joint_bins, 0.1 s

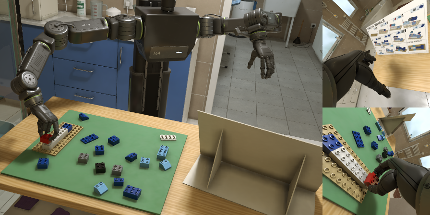R joints 87 84 -110 63 142 -54 -102, 459 -589 63, 21 -15 -96, 60 80 1, 26, tips 12 19 104, 20 57 106, 6 57 105, -9 36 47, -18 35 42. L joints 111 52 -91 109 76 -80 58, 541 191 303, 0 0 -100, -100 0 0, 81, tips 13 10 103, 18 -89 104, 3 -90 105, -11 -90 102, -24 -88 86. Torso joints 705. Base. Camera 1501 -614 742, -81 35 -47, 35 93 9

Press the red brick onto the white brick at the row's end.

128 129 128 129 127 128 129 37 128 128 128 128 128 128 128 128 128 128 128 128 128 128 128 128 128 128 128 128 128 128 255 128 128 128 128 128 128 128 128 128 128 128 128 128 128 128 128 128 128 128
